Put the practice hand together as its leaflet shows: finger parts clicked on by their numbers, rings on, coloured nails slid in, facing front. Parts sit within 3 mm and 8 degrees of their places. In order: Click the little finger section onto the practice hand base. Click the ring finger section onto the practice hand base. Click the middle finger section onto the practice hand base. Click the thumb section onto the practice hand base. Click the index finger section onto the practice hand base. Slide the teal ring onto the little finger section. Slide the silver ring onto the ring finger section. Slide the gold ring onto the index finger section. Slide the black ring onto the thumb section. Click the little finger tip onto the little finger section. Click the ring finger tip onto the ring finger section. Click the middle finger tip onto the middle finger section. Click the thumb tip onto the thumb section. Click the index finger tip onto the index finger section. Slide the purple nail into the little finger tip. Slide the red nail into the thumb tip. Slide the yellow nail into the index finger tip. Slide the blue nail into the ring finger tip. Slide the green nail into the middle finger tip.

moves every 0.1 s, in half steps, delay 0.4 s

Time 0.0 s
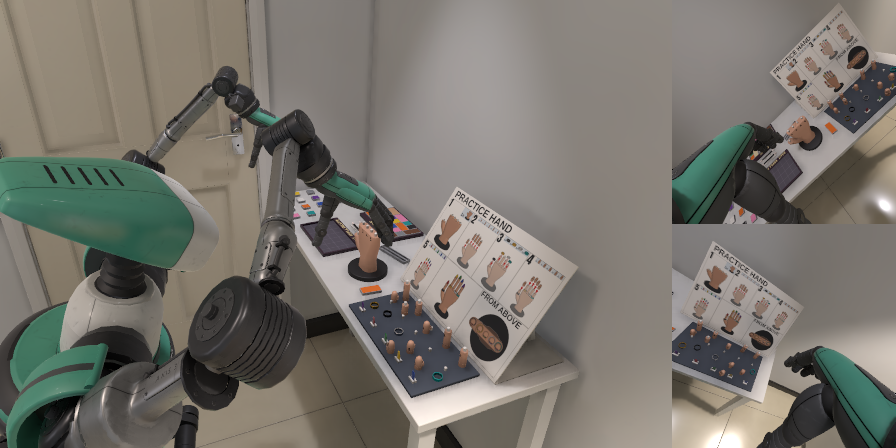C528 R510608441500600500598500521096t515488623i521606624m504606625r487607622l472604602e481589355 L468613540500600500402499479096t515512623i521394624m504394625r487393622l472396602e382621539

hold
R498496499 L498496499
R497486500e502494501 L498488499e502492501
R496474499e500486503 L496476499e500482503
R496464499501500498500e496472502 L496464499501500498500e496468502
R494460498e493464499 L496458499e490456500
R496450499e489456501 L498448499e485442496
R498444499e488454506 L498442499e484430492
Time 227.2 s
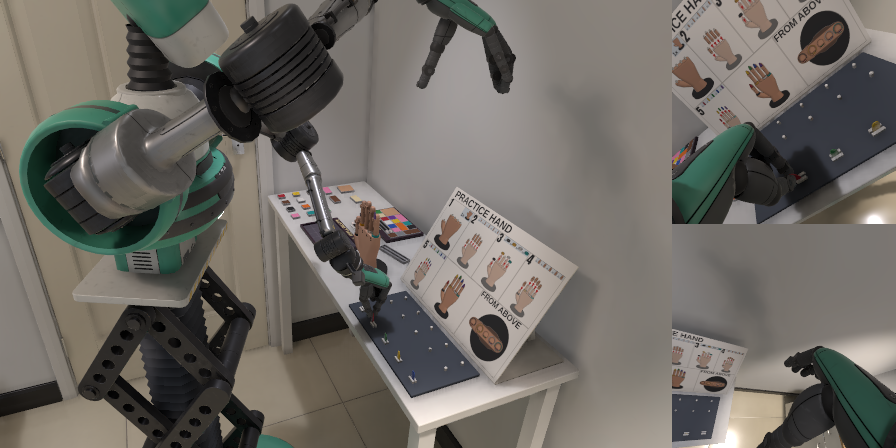C528 R552543448500600500600500495096t515488623i521606624m504606625r487607622l472604602e490527379 L528689491499600500407500464000t515462624i517450625m506457568r490460560l479460554e478602554

L495400544501496498500m500499499r500499499l500499499
L492404557502494497500
L490410567502494497500
L490418577503494495500i500502499m500499499r499499499
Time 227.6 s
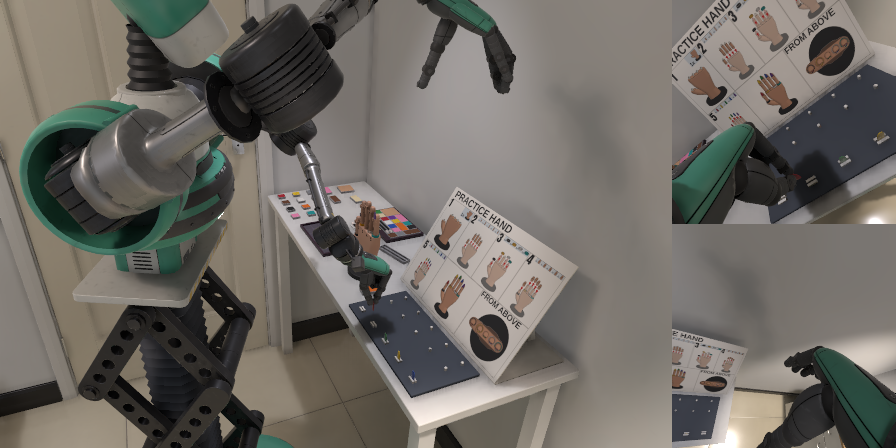C528 R552543448500600500600500495096t515488623i521606624m504606625r487607622l472604602e490527379 L528678492501600500407501464000t515462624i517450625m506457564r490460558l479459552e476597558

L488426585502494494500
L489434591502492494500
L488440595503492495500
L487448597504492493500
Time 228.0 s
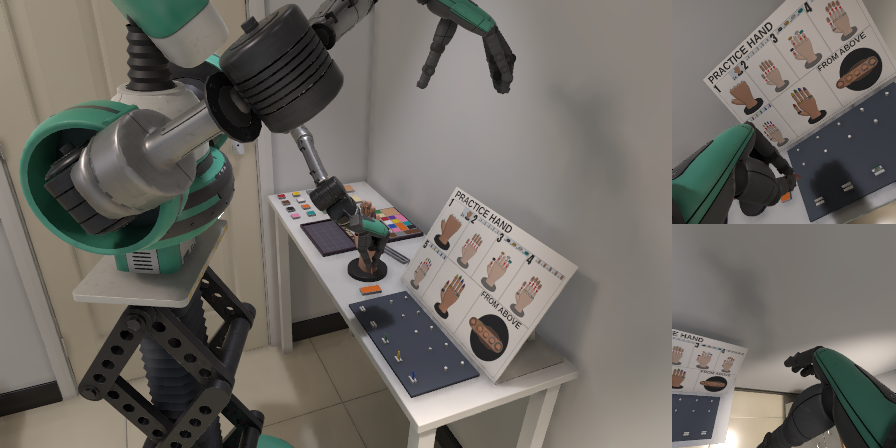C528 R552543448500600500600500495096t515488623i521606624m504606625r487607622l472604602e490527379 L526659503503600501408503460000t515462624i517450625m506456563r490459557l478458551e469585568

L487454601504492493500
L486462606503490492500
L487468608503490492500e408454498
L486480610504490493500e416462493
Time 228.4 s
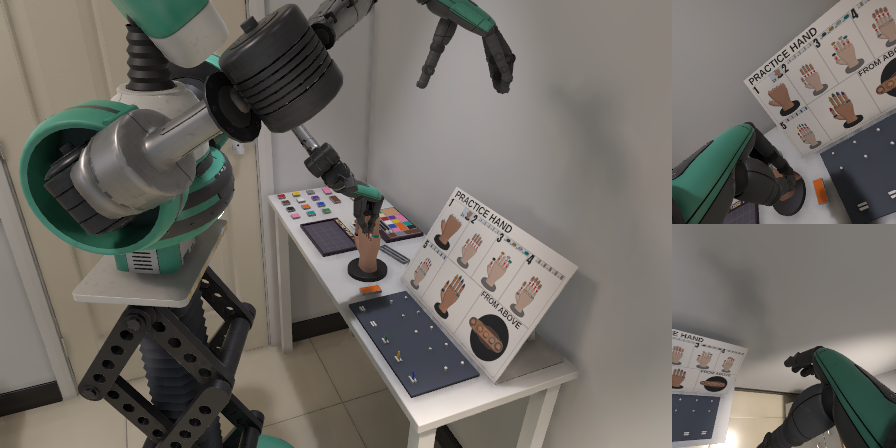C528 R552543448500600500600500495096t515488623i521606624m504606625r487607622l472604602e490527379 L525645521507600503411508456000t515462624i517450625m506455562r490458556l478458551e452573577

L486492610504490493500e428470489
L486514606504492493500
L488538595503492492500
L492562571
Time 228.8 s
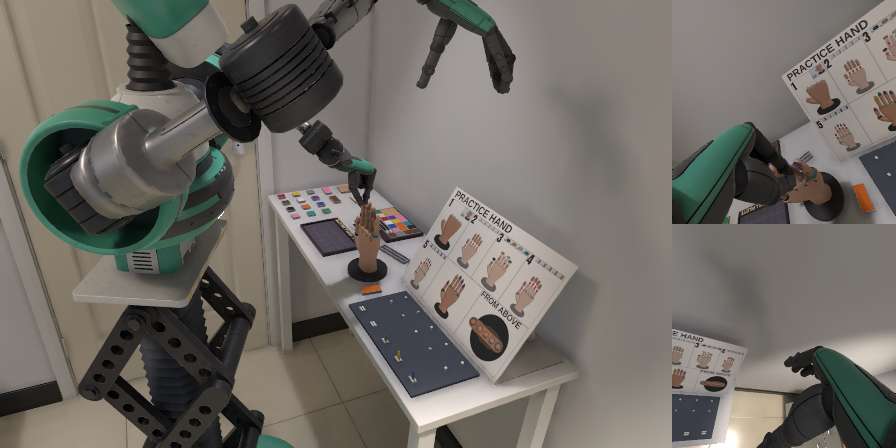C528 R552543448500600500600500495096t515488623i521606624m504606625r487607622l472604602e490527379 L522637542512599506414513451000t515462624i517450625m506455562r490458556l478458551e433562579

L497580538501496498500
L500580512t503490497r500499500
L500566500
L499540497
